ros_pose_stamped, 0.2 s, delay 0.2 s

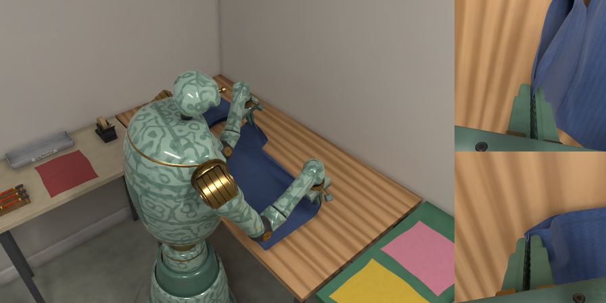R 534 -157 67, 30 7 -95, -93 -22 -31, 4. L 490 346 150, 30 7 -95, -92 -23 -31, 3. Base. Camera -252 -1015 1245, 32 70 -64, 91 -42 -2
right_pose: {position: {x: 0.5338, y: -0.1569, z: 0.0670}, orientation: {x: -0.774, y: 0.613, z: -0.098, w: 0.123}}
right_gripper: {position: 0.0037}
left_pose: {position: {x: 0.4899, y: 0.3464, z: 0.1496}, orientation: {x: -0.779, y: 0.608, z: -0.099, w: 0.121}}
left_gripper: {position: 0.0032}
base: {forward: 0.0000, left: 0.0000, turn_left: 0.000}

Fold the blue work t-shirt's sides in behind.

right_pose: {position: {x: 0.5338, y: -0.1567, z: 0.0666}, orientation: {x: -0.774, y: 0.614, z: -0.097, w: 0.122}}
right_gripper: {position: 0.0056}
left_pose: {position: {x: 0.4903, y: 0.3461, z: 0.1503}, orientation: {x: -0.779, y: 0.608, z: -0.098, w: 0.121}}
left_gripper: {position: 0.0004}
base: {forward: 0.0001, left: 0.0000, turn_left: 0.000}
